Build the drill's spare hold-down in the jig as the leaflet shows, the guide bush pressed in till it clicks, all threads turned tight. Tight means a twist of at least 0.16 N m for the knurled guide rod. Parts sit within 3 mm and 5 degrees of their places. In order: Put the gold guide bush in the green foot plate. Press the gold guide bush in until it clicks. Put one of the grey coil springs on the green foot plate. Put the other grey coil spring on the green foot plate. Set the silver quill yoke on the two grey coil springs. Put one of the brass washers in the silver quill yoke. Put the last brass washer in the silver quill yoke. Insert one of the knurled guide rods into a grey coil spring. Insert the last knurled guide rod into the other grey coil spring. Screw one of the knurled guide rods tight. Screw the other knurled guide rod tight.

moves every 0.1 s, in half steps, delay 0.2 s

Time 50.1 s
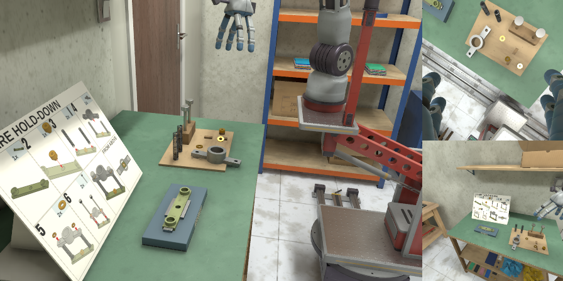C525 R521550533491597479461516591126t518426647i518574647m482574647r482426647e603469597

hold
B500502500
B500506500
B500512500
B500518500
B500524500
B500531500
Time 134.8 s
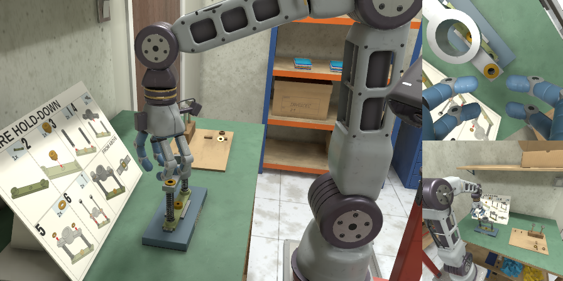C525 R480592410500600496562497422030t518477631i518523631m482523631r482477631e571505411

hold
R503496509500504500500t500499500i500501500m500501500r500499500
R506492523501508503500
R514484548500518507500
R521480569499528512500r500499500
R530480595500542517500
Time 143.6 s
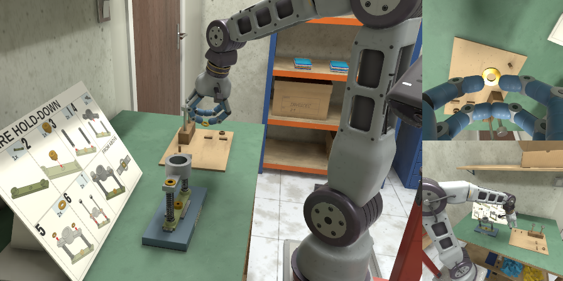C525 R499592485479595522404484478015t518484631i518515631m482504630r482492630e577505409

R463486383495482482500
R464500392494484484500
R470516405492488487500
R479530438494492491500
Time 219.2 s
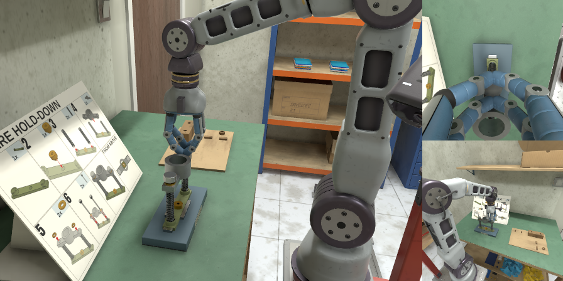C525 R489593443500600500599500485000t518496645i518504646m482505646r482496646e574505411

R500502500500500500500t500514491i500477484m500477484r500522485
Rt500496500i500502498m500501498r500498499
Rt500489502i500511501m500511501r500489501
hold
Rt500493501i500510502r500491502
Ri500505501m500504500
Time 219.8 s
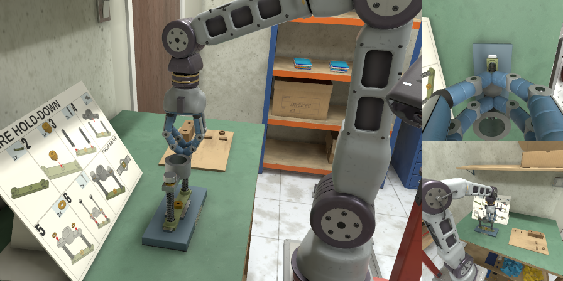C525 R489593443500600500599500484000t518491645i518507645m482508645r482493645e574505411

Ri500502500r500498500
R500494500
R500486500
R499482502500474500500
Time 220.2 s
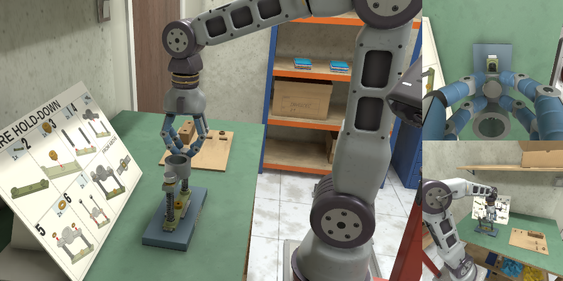C525 R489593443500600500599500485016t518484646i518516647m482515646r482484647e574505411

R497490501500430500500
R498496499500396500500
R501500498500382500500
R502500501500380500500
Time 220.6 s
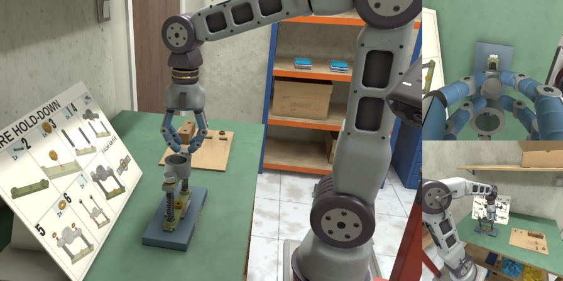C525 R489591443500600500600500505016t518484646i518516647m482516646r482484646e575505411

R500502500500380500500
R500500500500380500500
R500500500500378500500
R500500500500378500500
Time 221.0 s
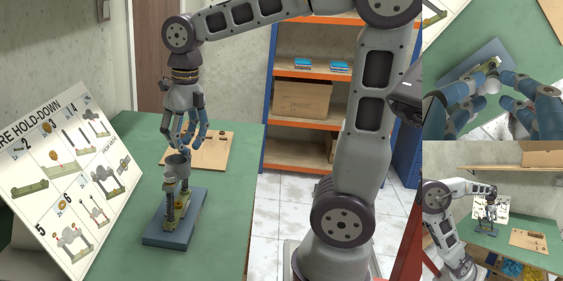C525 R489591443500600500564500577016t518484646i518516647m482516646r482484646e575505411

R500500500498380499500
R500500500498380499500
R499500502498380499500
R500500500500380500500
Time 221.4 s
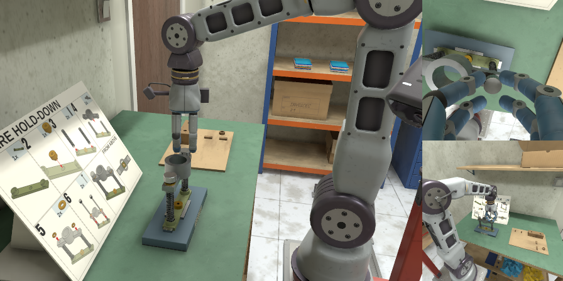C525 R489591443500600500486500599016t518484646i518516647m482516646r482484646e575505411

R500500500500380500500
R500500500500378500500
R500500500498378499500
R500500500498380499500
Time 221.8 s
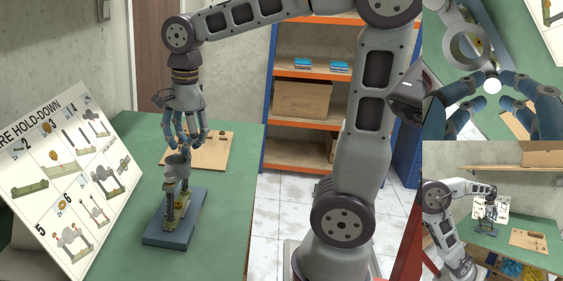C525 R489591443500600501417500556016t518484646i518516647m482516646r482484646e575505411

R500500500498380499500
R500500500500380500500
R500500500500380500500
R500500500500380500500
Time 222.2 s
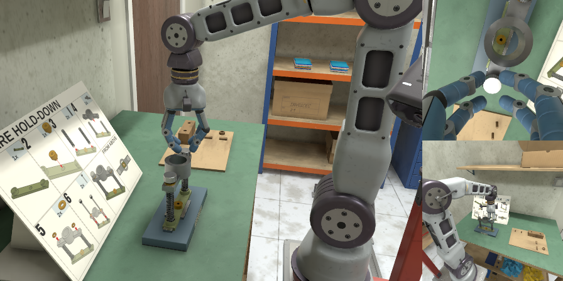C525 R489591443500600500403500476016t518484646i518516647m482516646r482484646e575505411

R500500500498378499500
R500500500498378499500
R500500500500380500500
R500500500500380500500
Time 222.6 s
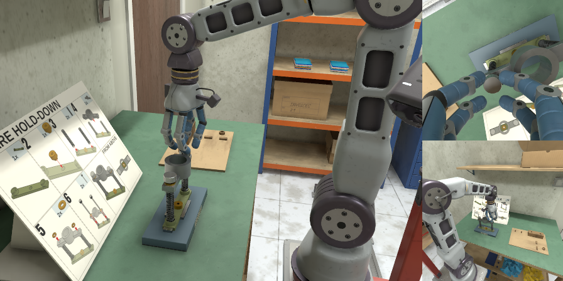C525 R489591443500600500453500412016t518484646i518516647m482516646r482484646e575505411

R500500500500380500500
R500500500498380499500
R500500500500380500500
R500506500500404500500
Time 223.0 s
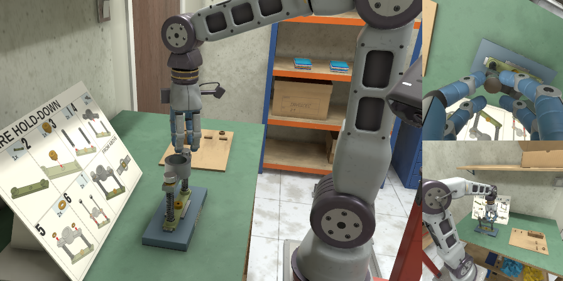C525 R489591443500600500544500410016t518484646i518516647m482516646r482484646e575505411

R500514500500448500500
R500516500
R500510500
Rt500503500i500497500m500497500r500503500
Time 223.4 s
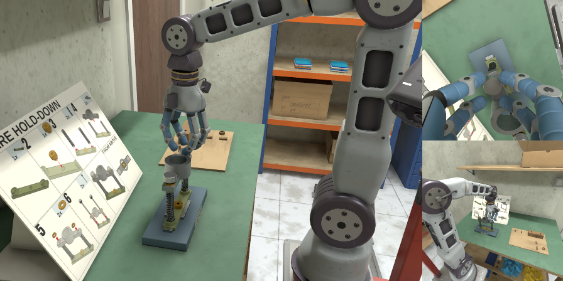C525 R489592443500600500583500445016t518484646i518516647m482516646r482484646e574505411

Rt500505500i500495500m500496500r500505500
Rm500496500
Rt500505500i500495500m500496500r500505500
Rt500505500i500495500m500496500r500505500
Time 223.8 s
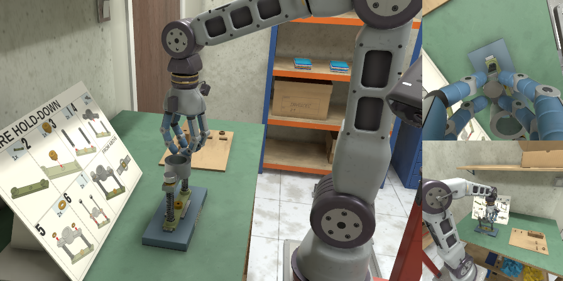C525 R489593443500600500584500445011t518487646i518514647m482514646r482486646e574505411

Rt500505500i500495500m500496500r500505500
Rt500505500i500495500m500495500r500505500
Rt500502500i500497500m500499500r500503500
Rt500514493i500480489m500480490r500520490
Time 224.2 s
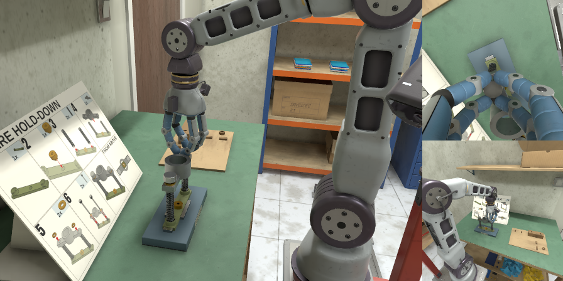C525 R489593443500600500584500445001t518492647i518509647m482510647r482491647e574505411

Rt500526483i500462474m500463475r500537474
Rt500530480i500458468m500460470r500540469
Rt500524485i500465476m500467478r500533477
R500500500500524500500
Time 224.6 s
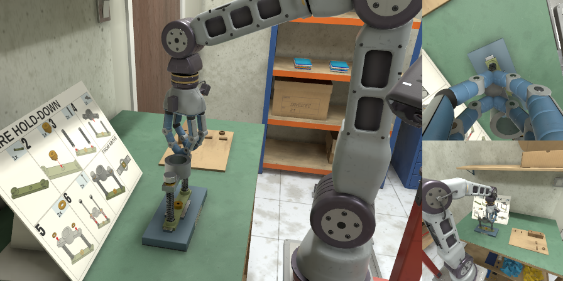C525 R489593443500600500584500445000t519496645i518506646m482505645r482495646e574505411

R500502500500566500500
R500502500500600500500
R500502500500614500500
R500502500500616500500t499526483i500462472m500464474r500537473
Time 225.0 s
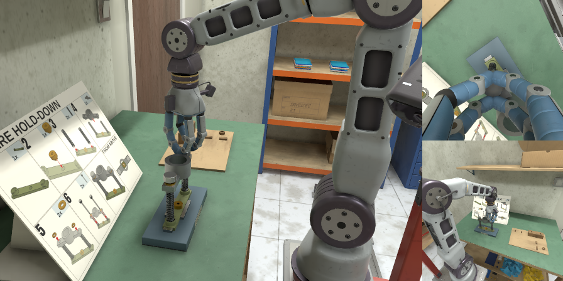C525 R489593443500600500565500424000t519496645i518506646m482505645r482495646e574505411

R500502500500616500500t499529480i500458467m500461469r500540468
R500502500500614500500t500532477i500455462m500458465r500543463
R500502500500616500500
R500502500500616500500
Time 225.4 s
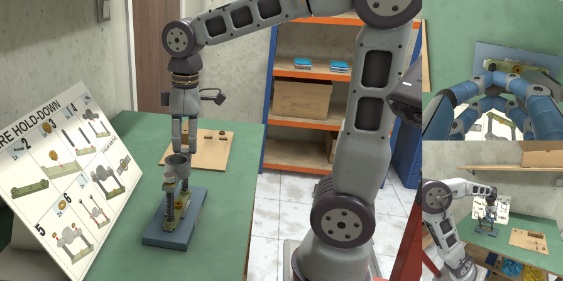C525 R489593443500600500491500400000t518496645i518505646m482505645r482496645e574505411

R500504500501616498500
R500504500501616498500
R500504500500616500500
R500504500502616501500
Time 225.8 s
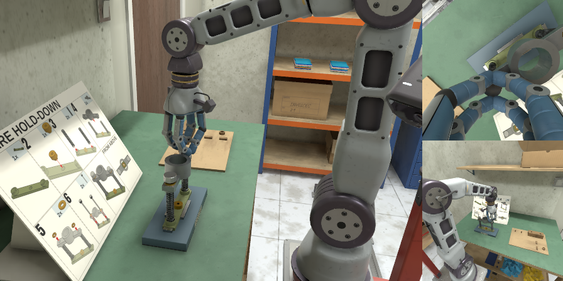C525 R489593443500600500422500437000t519496645i518505646m482505645r482496645e574505411

R500504500500616500500
R500504500500614500500
R500504500500616500500
R501504498500592500500r500542464
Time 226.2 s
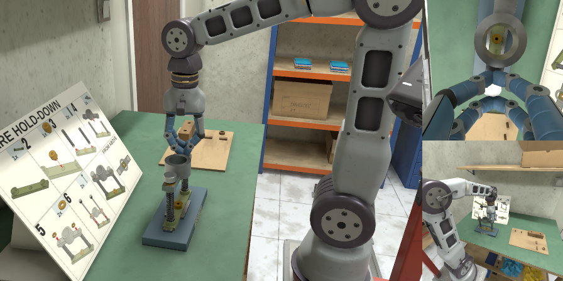C525 R489593443500600500401500512000t519496645i518505646m482505645r482496645e574505411

R500504500500550500500
hold
hold
hold
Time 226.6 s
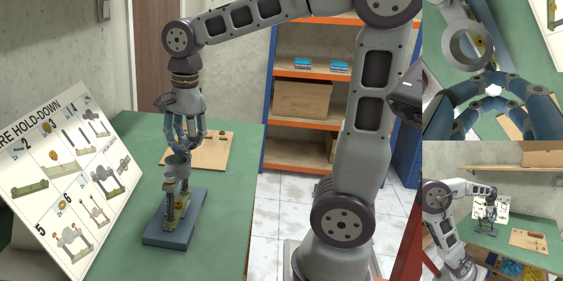C525 R489593443500600500420500560000t519496645i518505646m482505645r482496645e574505411

Rt499528480i500460468m500461470r500538469
Rt499513491i500477485m500478486r500521486
Rt499494499i500502498m500502499r500496499
Rt500487502i500512501m500511502r500487502
Rt500489502m500511502
Rr500489502
Rr500495501
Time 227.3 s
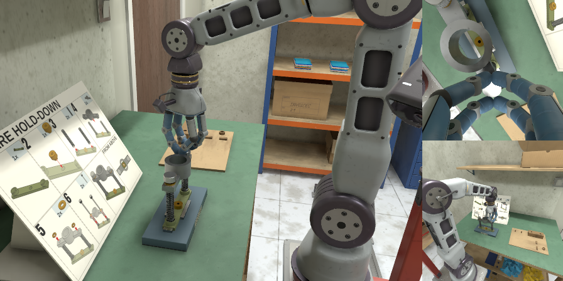C525 R489593443500600500420500560006t518488646i518510645m482511646r482490645e574505411

Rr500498500
R500496500t500497500i500503500m500503500r500498500
R500492500t500494500i500506500m500506500r500494500
R501488506500486500500t500493500i500507500m500507500r500493500
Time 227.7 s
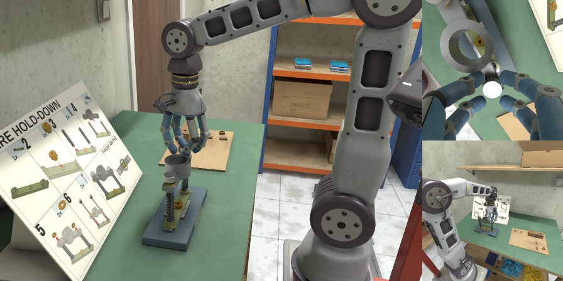C525 R489593443500600500420500560018t519483647i518517647m482517647r482483647e574505411

R504488515500462500500
R507490522500450500500
R505496521500456500500
R504500515500472500500i500501500
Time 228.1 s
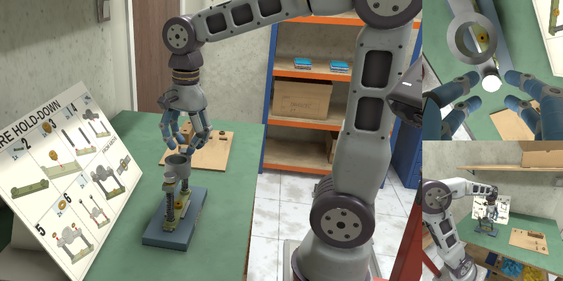C525 R490591445500600500411500546031t518476647i518523647m482524647r482476647e575505411

R503502507500486500500
R502500501
hold
hold
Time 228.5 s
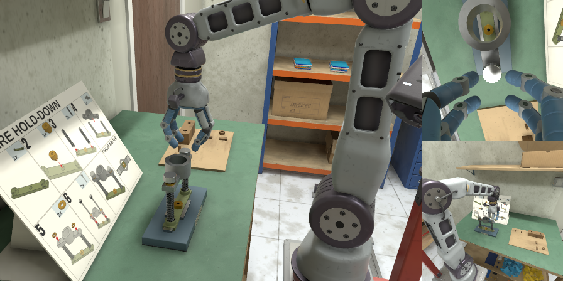C525 R491591448500600500405500530033t518476647i518524647m482524647r482476647e575505411

hold
R500504500
R500508500
R500516500
R500520500
R500518500
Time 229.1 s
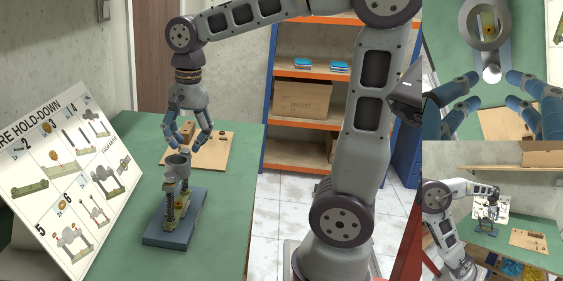C525 R491592448500600500405500530033t518476647i518525647m482524647r482476647e574505411

R502512501
hold
R500502500
hold
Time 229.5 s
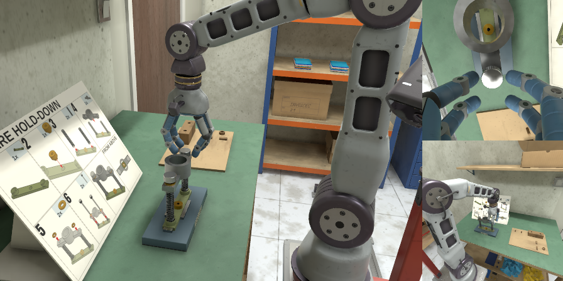C525 R491595448500600500405500530033t518476647i518525647m482524647r482476647e574505412

Rt500504500i500496500m500496500r500504500
Rt500506500i500495500m500494500r500505500
Ri500495500r500505500
Rt500506500i500495500m500494500r500505500
Rt500500499i500499500m500494500r500505500
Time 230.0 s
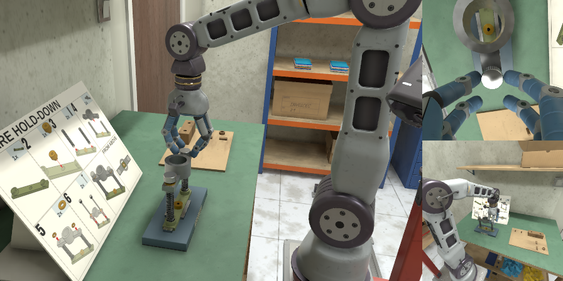C525 R491595448500600500405500530026t518480647i518521647m482520647r482479647e573505412

Rt500500499m500494500r500505500
Rm500494500r500505500
Rm500494500r500505500
Rm500494500r500505500
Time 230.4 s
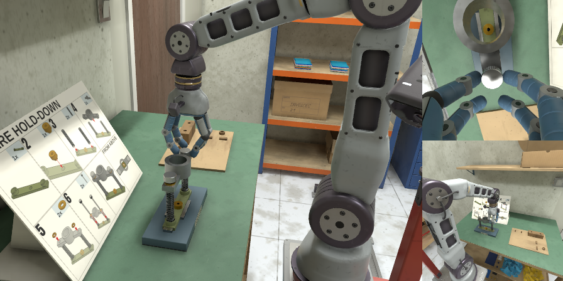C525 R491595448500600500405500530025t518479647i518521647m482514647r482485647e573505412

Rm500494500r500505500
Rm500494500r500505500
Rr500506500
Ri500497499m500498499r500502499
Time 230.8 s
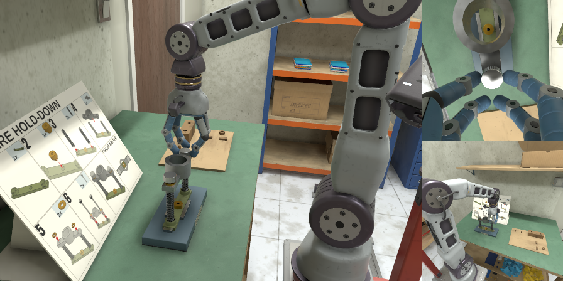C525 R491595448500600500405500530025t518479647i518521647m482507647r482490647e573505412

Rt500515494i500478491m500480488r500519489
Rt500528487i500461479m500464473r500535475
Rt500535479i500452467m500456461r500544463
R501498498500508500500t500534480
R503498499500520500500t500534480m500457463
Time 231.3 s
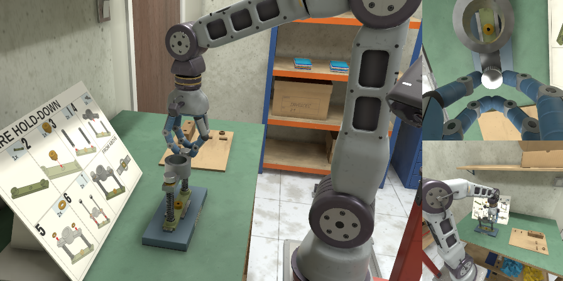C525 R491596448500600500405500530020t518482646i518518646m482504645r482494645e573505412

R504498498500530500500r500542465
R506498499500536500500
R505498496500536500500
R505498496500536500500
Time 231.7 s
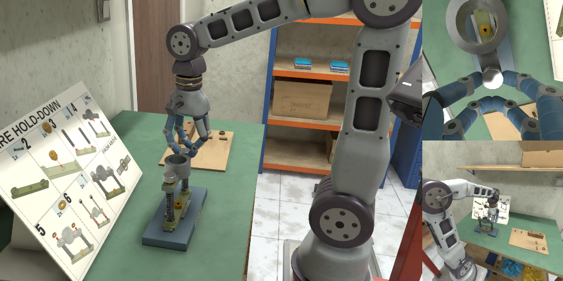C525 R491596448500600500410500543020t518482646i518518646m482503645r482494645e574505411

R504498498500536500500
R504498498500536500500
R504498498500530500500
hold
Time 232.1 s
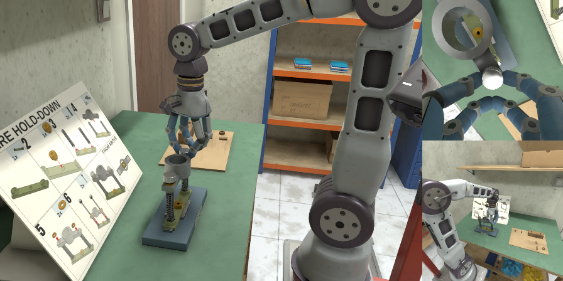C525 R492596447500600500423500564020t517482646i518518646m482503645r482494645e575505411

hold
hold
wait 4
R502496501500510500500
R503496499500520500500
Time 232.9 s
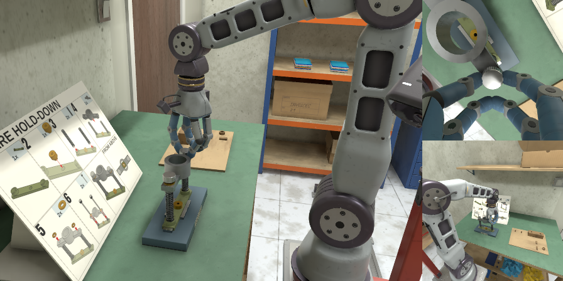C525 R493596447500600500429500571020t517482646i518518646m482503645r482494645e575505411

R503498499500524500500i499453468
R501498498499524502500i499453468
R500498500499516502500i498453468
Ri498453468
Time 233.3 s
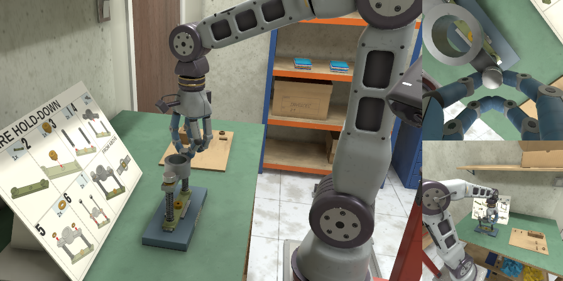C525 R493596446500600500437500578019t517482646i518518646m482503645r482494645e576505411

Ri498454468
Ri498454468
Ri498454468
Rt501518492i499473488m500475485r500525486
Rt500499500i500499500m500499500r500501500
Ri500501500m500501500r500499500
R500498500
Rt500501499m500500499r500500499
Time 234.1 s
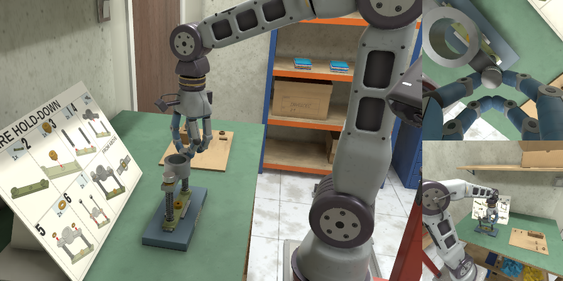C525 R493595446500600500441500581023t517480646i518518646m482505646r482493646e576505411

Rt500500499i500501499
Rt500496500i500504500m500504500r500496500
Rt501492500i500508500m500510500r500489500
Rt502492501i500506501m500514501r500486501
Rt501496501i500503501m500514501r500488501
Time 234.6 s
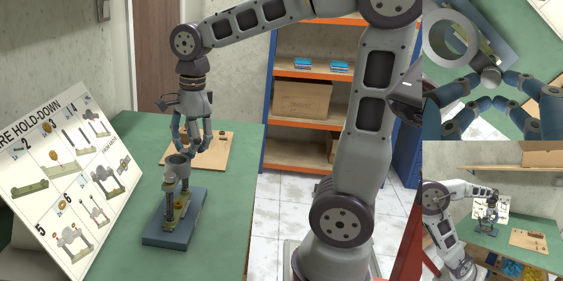C525 R493595446500600500442500581029t517477646i518522646m482508646r482490646e576505411

Rt501501500i500499500
Rt500503500i500498500
R500494500t500503500
R500480500t500503500m500501500r500499500
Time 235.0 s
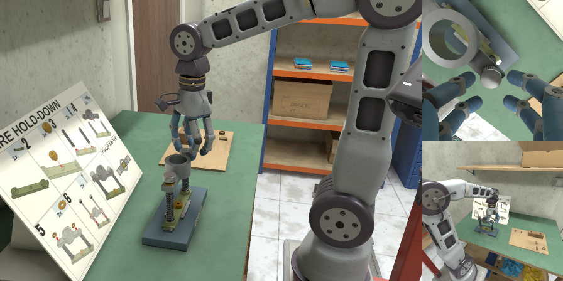C525 R493595446500600500442500581037t518473646i518525647m482523647r482477646e576505411

R500470500i500499500
R500468500t500502500
R500476500
hold
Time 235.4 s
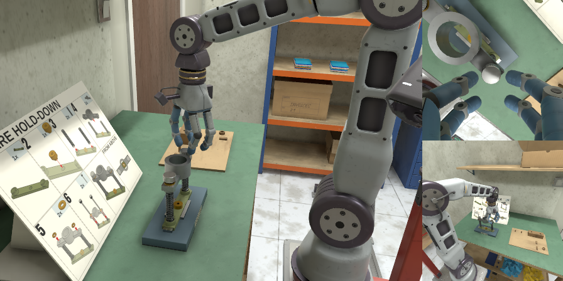C525 R493591446499600500442500581033t518475647i518524647m482523647r482476647e577505410

R500496500
hold
hold
R499500494500490500500t500503500i500496500m500496500r500503500
R496500488500478500500t500505500i500495500m500494500r500505500
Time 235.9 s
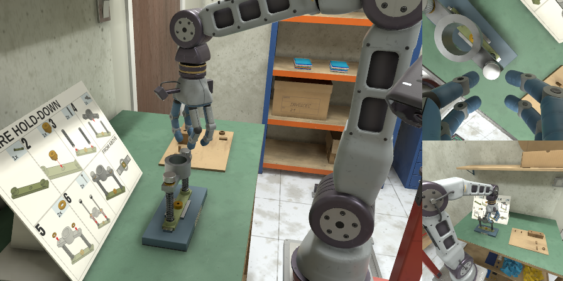C525 R493589446500600500442500581032t518476647i518524647m482524647r482476647e578505410

R493498478500456500500t500505500i500495500
R492494473500434500500t500504500i500496500r500505500
R489492466500410500500t500507498i500489497m500489496r500510497
R490490462500394500500t500501500i500499500m500499500r500501500
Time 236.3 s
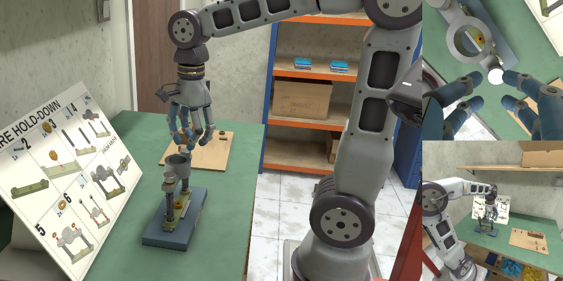C525 R492588443500600500426500567022t518481647i518519647m482518647r482481647e578505410

R490490462498384499500i500501500r500500501
R490490464498382499500t500498501i500503501
R489492466498382499500
R491490467500382500500
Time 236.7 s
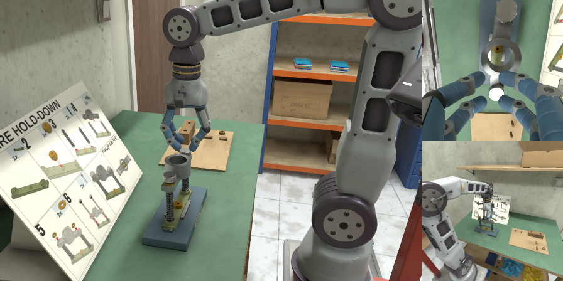C525 R490586436500600500400500499017t518483646i518516646m482516647r482484646e579505410

R491490467500380500500
R491490467498380499500
R491490467498380499500
R491492467498380499500
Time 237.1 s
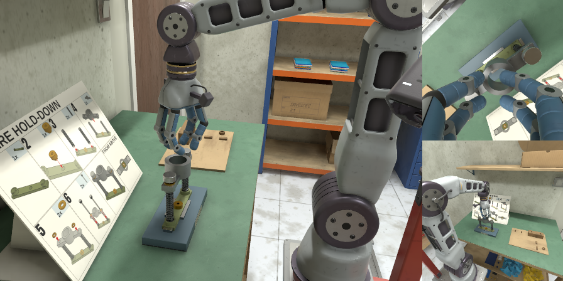C525 R488585429500600501433500426018t518483647i518517646m482517647r482483647e579505410

R491492467499380502500
R489494466498382499500
R490496464500382500500
R490502462500380500500
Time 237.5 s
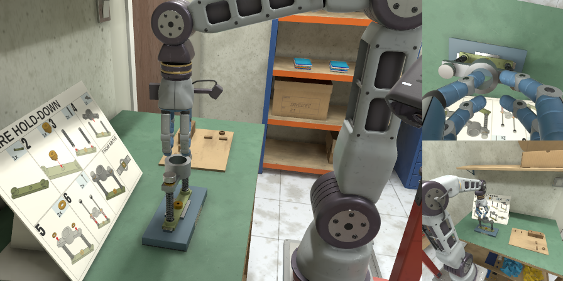C525 R486583423500600500510500400018t518483647i518517646m482517647r482483647e579505410

R491510463498382499500
R489522466498388499500
R493530478498412499500
R498530489499440502500
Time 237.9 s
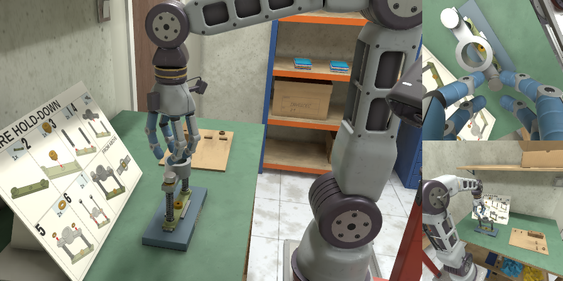C525 R484585414500600500585500447018t518483647i518517646m482517647r482483647e577505411

R499524497499470502500
R501514498
hold
R500502500500500500500
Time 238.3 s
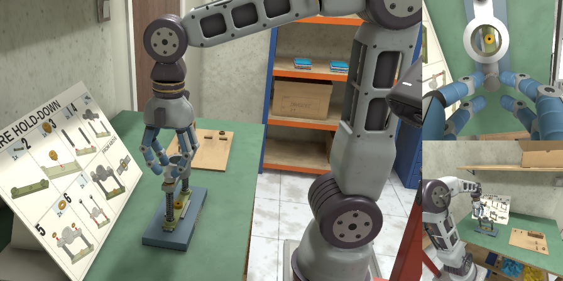C525 R484589413500600500596500472018t518483647i518517646m482517647r482483647e576505411

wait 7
R500516500500494500500t500501500i500499500m500499500
R498530499500490500500
R498526499
R498510499500496500500t500501500m500498499r500503499
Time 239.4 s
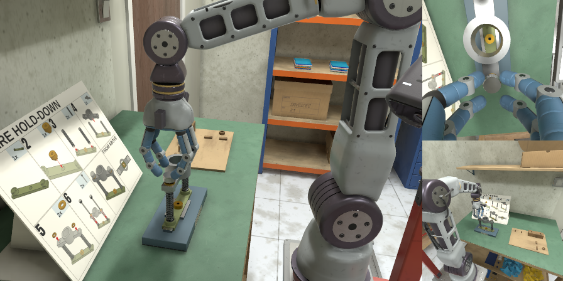C525 R484590413500600500596500473017t518483647i518517646m482517647r482483647e575505411

Rt500505500i500496500m500495499r500506499
Rm500495500r500506500
Rt500505500i500496500r500505500
Rt500505500i500496500m500496500r500505500
